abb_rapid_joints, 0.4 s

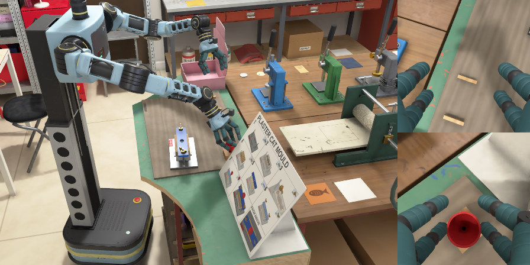R joints 87 25 -121 68 -126 52 3, 675 -236 934, 57 -26 -78, -41 -91 0, 31, tips 18 -24 131, 19 23 131, -19 27 132, -19 -27 132. L joints 50 39 -40 93 -109 78 -110, 583 145 1068, 32 -48 -82, -83 -56 0, 75, tips 19 46 131, 19 -45 131, -19 -45 131, -19 45 131. Torso joints 795. Base. Camera 673 -1583 1903, -8 82 -57, 100 8 -2
T_ROB_R: MoveAbsJ [87.4,25.2,-121.0,68.3,-126.4,51.7,3.0], vmax, fine, tool0;
T_ROB_R: g_MoveTo 31.2;
T_ROB_R: Set_thumb [18.4,-24.1,131.1];
T_ROB_R: Set_index [18.6,23.3,130.9];
T_ROB_R: Set_middle [-18.6,26.7,131.8];
T_ROB_R: Set_ring [-18.6,-26.7,131.7];
T_ROB_L: MoveAbsJ [50.2,39.0,-40.0,92.9,-108.6,77.7,-110.4], vmax, fine, tool0;
T_ROB_L: g_MoveTo 74.8;
T_ROB_L: Set_thumb [18.6,45.6,131.3];
T_ROB_L: Set_index [18.6,-45.4,131.3];
T_ROB_L: Set_middle [-18.6,-45.2,131.3];
T_ROB_L: Set_ring [-18.6,45.2,131.2];
Set_torso [795.1];
Set_base [0.0,0.0,0.0];

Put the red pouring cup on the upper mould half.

T_ROB_R: MoveAbsJ [91.1,27.3,-119.8,72.1,-124.4,54.6,1.0], vmax, fine, tool0;
T_ROB_R: g_MoveTo 32.1;
T_ROB_R: Set_thumb [18.5,-23.7,131.4];
T_ROB_R: Set_index [18.6,23.6,131.7];
T_ROB_R: Set_middle [-18.6,19.6,129.8];
T_ROB_R: Set_ring [-18.6,-19.7,129.7];
T_ROB_L: Set_thumb [18.6,45.8,131.2];
T_ROB_L: Set_index [18.6,-45.2,131.1];
T_ROB_L: Set_middle [-18.6,-45.6,131.3];
T_ROB_L: Set_ring [-18.6,45.4,131.1];
